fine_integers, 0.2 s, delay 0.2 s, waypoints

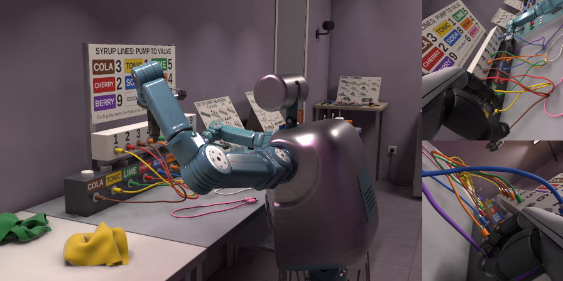R 662 -246 61, 27 52 -81, -1 85 53, 8, tips 16 34 124, 25 55 125, 7 58 126. L 422 369 288, 9 -17 -98, -58 79 -19, 25, tips 15 -27 124, 24 -67 126, 6 -67 125. Base. Camera -332 1512 520, 44 -88 -18, -89 -45 0
66175,-24552,6148,891,27604,7972,757,1627,3408,12398,2546,5513,12543,676,5817,12577,42227,36943,28831,-9538,29453,-3004,2511,1509,-2660,12448,2354,-6675,12564,625,-6666,12532,0,0,0

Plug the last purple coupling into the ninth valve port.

66071,-24641,6168,978,27554,7915,955,1567,3201,12303,2433,6233,12501,608,6322,12442,42351,36920,28799,-9717,29389,-3015,2482,1516,-2614,12465,2351,-6678,12567,622,-6686,12552,58,-6,0
